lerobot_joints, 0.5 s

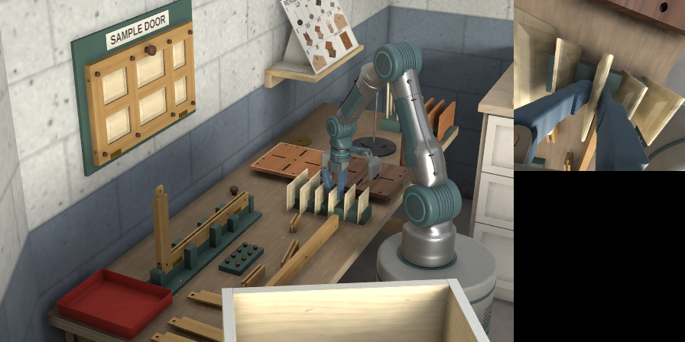R joints 33 22 122 0 36 -122, 400 -238 70, 0 1 -100, -100 3 0, 13. Torso joints 55. Base. Camera -448 2036 1310, 41 -81 -43, -89 -45 0
{"j1.pos": 32.8, "j2.pos": 22.1, "j3.pos": 122.5, "j4.pos": 0.4, "j5.pos": 35.6, "j6.pos": -121.5, "grip.pos": 14, "t1.pos": 54.8, "forward.pos": 0.0, "left.pos": 0.0, "turn_left.pos": 0.0}

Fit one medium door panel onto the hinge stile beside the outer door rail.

{"j1.pos": 32.8, "j2.pos": 16.3, "j3.pos": 120.6, "j4.pos": 0.5, "j5.pos": 43.0, "j6.pos": -121.4, "grip.pos": 0, "t1.pos": 54.9, "forward.pos": 0.0, "left.pos": 0.1, "turn_left.pos": 0.0}
